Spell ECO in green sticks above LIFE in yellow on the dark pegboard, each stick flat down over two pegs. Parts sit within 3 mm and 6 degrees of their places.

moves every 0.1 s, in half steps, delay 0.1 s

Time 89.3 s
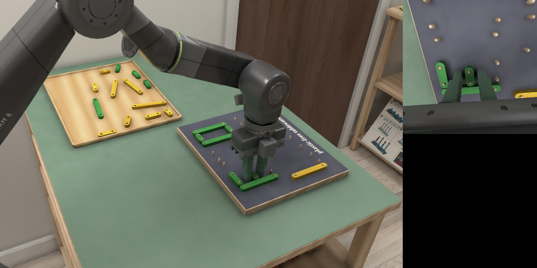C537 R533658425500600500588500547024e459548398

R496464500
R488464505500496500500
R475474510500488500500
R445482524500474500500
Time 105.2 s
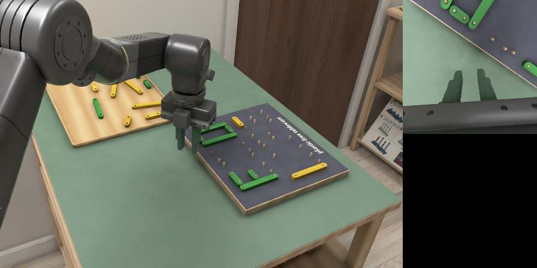C537 R496649436500600500592500462023e451551365

hold
hold
hold
hold
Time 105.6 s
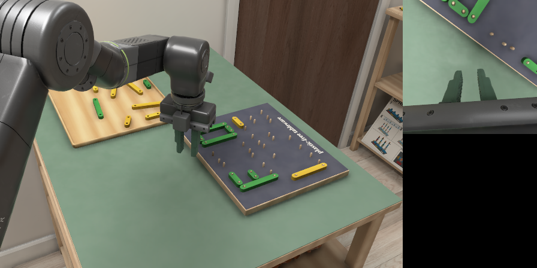C537 R495649435500600500593500463023e452551362

hold
hold
hold
hold
B500499501
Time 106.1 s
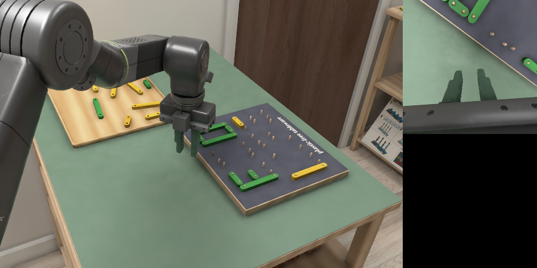C537 R496649434500600500593500463023e452551362

B500496502
B500491504
B499487507
B499484509
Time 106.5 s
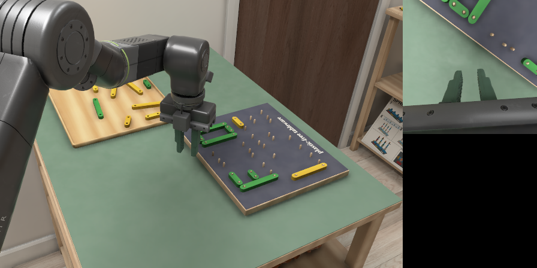C537 R496649435500600500593500464023e453551362

B499481511
B499477513
B499473515
B499470516
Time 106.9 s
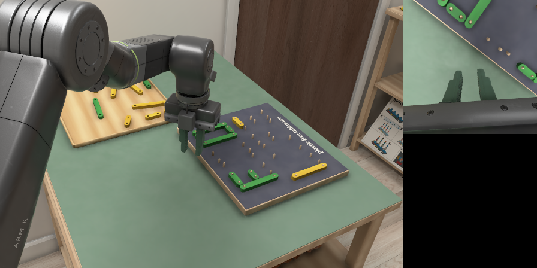C537 R498649436500600500594500467023e458551361

B498466518
B498463520
B498460522
B498457524
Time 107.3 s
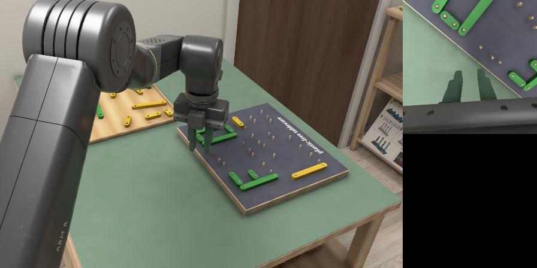C537 R503649437500600500596500472023e467551361

B498453525
B499450527
B499448528
B498446530
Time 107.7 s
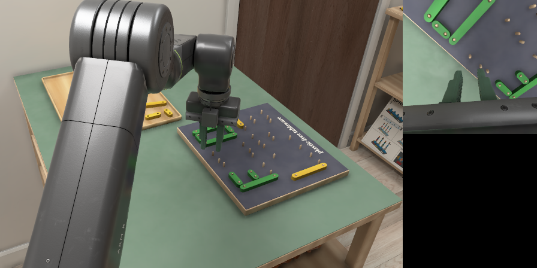C537 R510649439500600500598500480023e480551361

B498443531
B498440533
B498438534
B498436535
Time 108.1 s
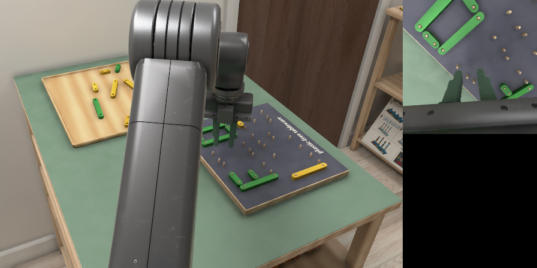C537 R518649443500600500599500489023e495551362

B498435536
B498433537
B498431537
B498429538
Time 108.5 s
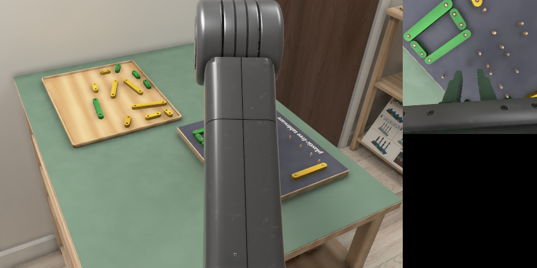C537 R526649448500600500600500500023e512551365

B499428539
B499427540
B498427540
B498426541
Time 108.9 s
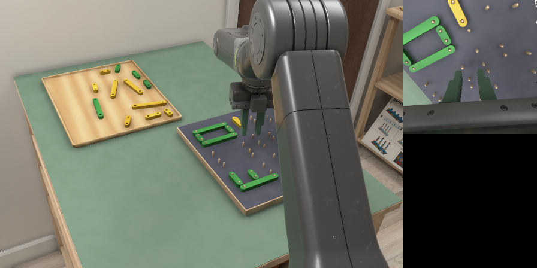C537 R534649455500600500599500512023e531551371

B498426541
B498425541
B498425540
B498425541
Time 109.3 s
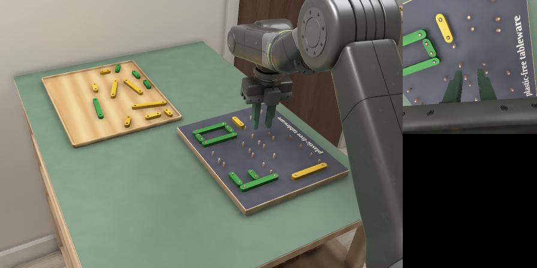C537 R542649463500600500597500525023e549551379

B499426541
B499426540
B498427540
B498428540
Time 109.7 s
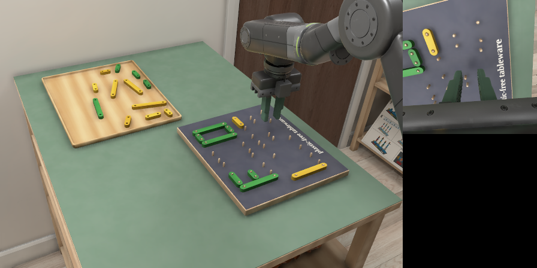C537 R549649472500600500593500537023e566551390

B498429539
B498430538
B498431537
B498433537
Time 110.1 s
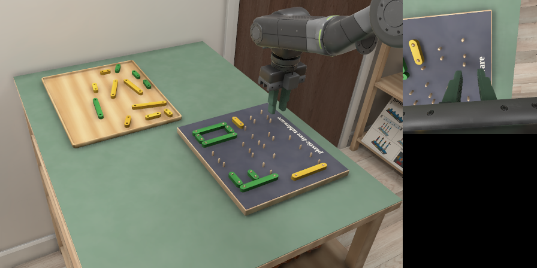C537 R554649481500600500588500548023e582551402

B498435536
B498437535
B498439533
B498441532
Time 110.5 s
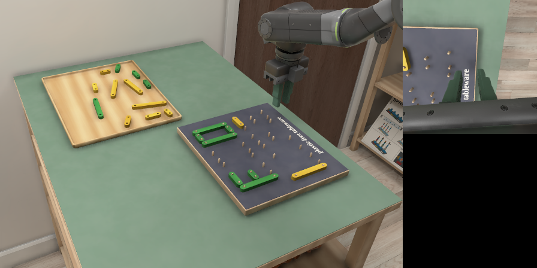C537 R558649490500600500582500557023e594551414

B498443531
B498446530
B499449528
B499451526
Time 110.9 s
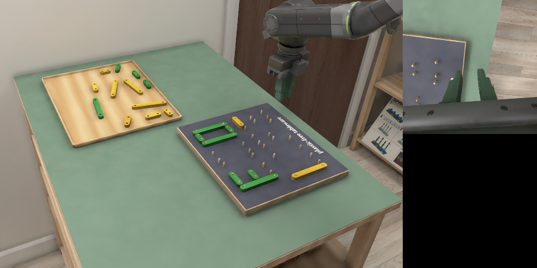C537 R561649499500600500576500565023e604551426

B498454525
B498457523
B498461521
B498464520
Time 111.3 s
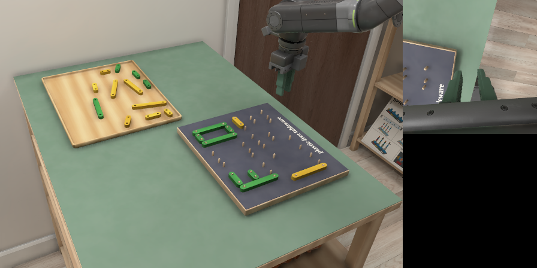C537 R562649506500600500571500570023e611551437

B499467518
B499471516
B499474514
B499478512
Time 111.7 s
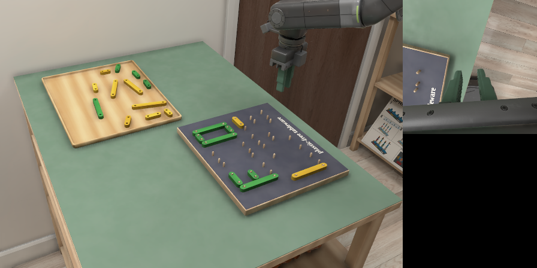C537 R563649511500600500567500574023e615551444

B499481510
B499485508
B499489507
B499493504
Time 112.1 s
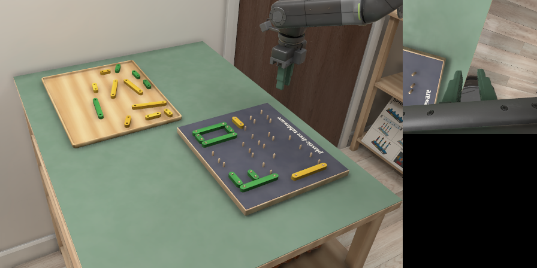C537 R563649514500600500564500577023e618551449

B500496502
hold
hold
hold
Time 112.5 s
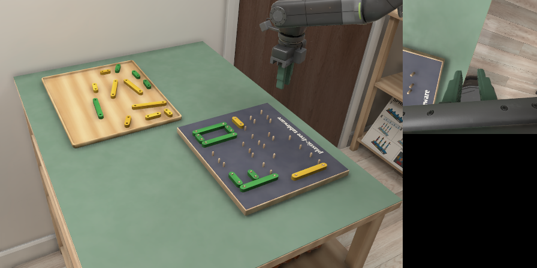C537 R563649514500600500564500577023e618551450

hold
B501499501
B502495503
B505490506
